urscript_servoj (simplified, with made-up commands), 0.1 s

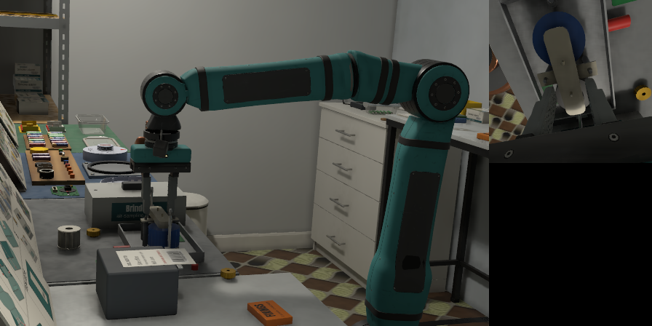R joints 1 -10 108 0 82 83, 550 -10 78, 0 0 -100, 99 11 0, 37. Base. Camera 708 1407 465, -22 -95 -20, -98 21 6
servoj([0.0197, -0.1823, 1.8864, -0.0003, 1.4313, 1.4440])
rq_move(168)
set_base([0.000, 0.000, 0.0000])

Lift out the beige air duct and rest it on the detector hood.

servoj([0.0193, -0.1821, 1.8973, -0.0017, 1.4192, 1.4445])
set_base([0.000, 0.000, 0.0001])
